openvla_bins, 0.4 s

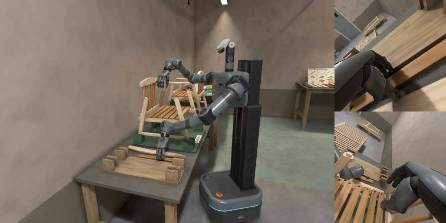R -24 -207 1621, -2 98 18, -57 13 -81, 45, tips 16 16 124, 26 78 125, 6 77 124, -15 78 121. L -47 319 1417, 3 96 27, 30 -27 92, 46, tips 16 -16 124, 26 -78 125, 6 -77 124, -15 -78 121. Base. Camera 703, -4 -96 -27

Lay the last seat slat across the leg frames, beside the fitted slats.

128 128 128 128 128 128 120 128 128 128 128 128 128 128 128 128 128 128 128 129 136 131 128 128 127 122 129 128 128 128 128 128 128 128 128 128 128 128 128 128 128
